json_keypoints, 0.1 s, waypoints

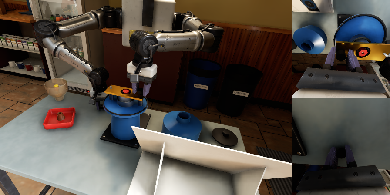R 437 -205 16, 0 0 -100, 9 -100 0, 24. L 606 4 230, 0 0 -100, -36 -93 0, 32. Camera 1156 25 552, -84 0 -54, -4 100 6
{"right": {"points": [437.9, -204.5, 136.0, 435.3, -182.8, 16.0, 439.4, -226.5, 16.1]}, "left": {"points": [605.8, 4.1, 350.2, 596.7, -19.9, 230.1, 615.2, 28.8, 230.3]}}

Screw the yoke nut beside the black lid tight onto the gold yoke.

{"right": {"points": [437.3, -204.9, 136.7, 435.4, -188.2, 16.7, 438.4, -221.6, 16.7]}, "left": {"points": [605.7, 4.6, 351.3, 618.7, -17.4, 231.2, 592.5, 27.6, 231.4]}}
